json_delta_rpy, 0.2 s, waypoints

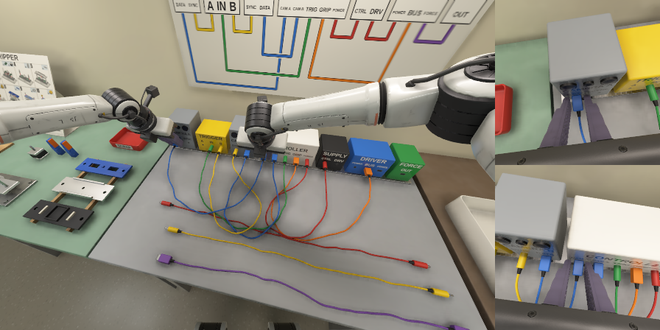R 599 -54 53, 49 -11 -87, -21 -98 0, 25. L 668 268 49, 49 -11 -87, -21 -98 1, 25. Base. Head 0 48. Camera 149 0 499, 67 0 -74, 0 -100 0

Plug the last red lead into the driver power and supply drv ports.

{"right": {"position": {"x": -8.8, "y": -0.8, "z": 30.9}, "rotation": {"roll": -0.1, "pitch": 0.1, "yaw": 0.2}}, "left": {"position": {"x": -21.9, "y": 2.1, "z": 42.2}, "rotation": {"roll": 0.2, "pitch": -0.3, "yaw": 0.0}}, "base": {"forward": -0.1, "left": -0.1, "turn_left": 0.0}, "head": {"pan": 0.1, "tilt": 0.0}}
